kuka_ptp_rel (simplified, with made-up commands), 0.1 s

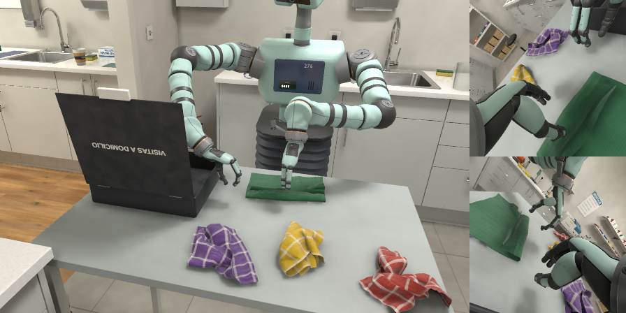R joints 97 53 -121 71 0 46 63, 587 -162 70, 7 26 -96, 25 93 27, 22, tips 13 22 104, 18 57 105, 3 57 105. L joints 73 25 -57 83 81 -106 96, 545 4 78, -22 1 -97, -97 6 22, 56, tips 13 -5 104, 18 -74 106, 4 -73 105. Torso joints 250. Base. Camera 1502 36 598, -88 -18 -43, -20 98 1

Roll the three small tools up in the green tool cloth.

R: PTP_REL {A1 -0.30, A2 -1.09, A3 -0.19, A4 -2.44, A5 -1.26, A6 2.87, A7 -0.90}
L: PTP_REL {A1 0.25, A2 -0.36, A3 0.07, A4 -0.82, A5 0.37, A6 -0.01, A7 -0.34}
L: GRIP(55.8)
